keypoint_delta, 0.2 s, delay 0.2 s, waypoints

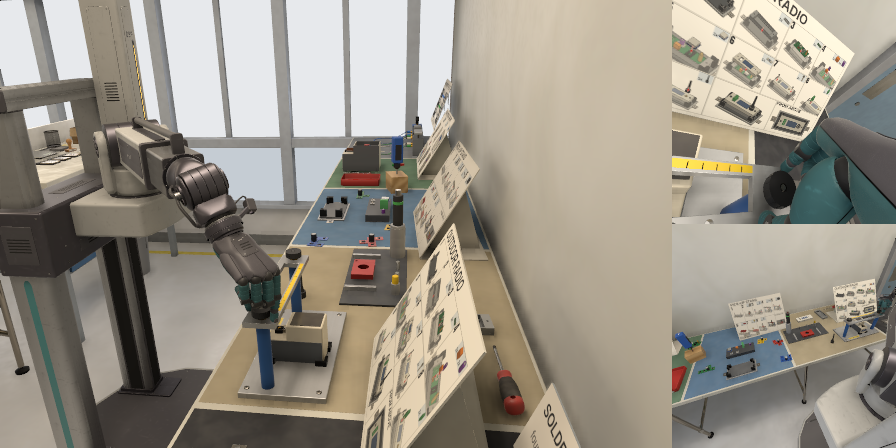R -138 419 750, -1 100 0, 76 1 -65, 24, tips 15 17 122, 15 77 123, 6 36 86, -9 31 78, -18 32 70. Base. Camera 587, -1 34 94, 100 3 0

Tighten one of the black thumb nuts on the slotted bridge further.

R499500498502500471502499534t500510500i500496500m500500499r500500499l500500501 B500500500
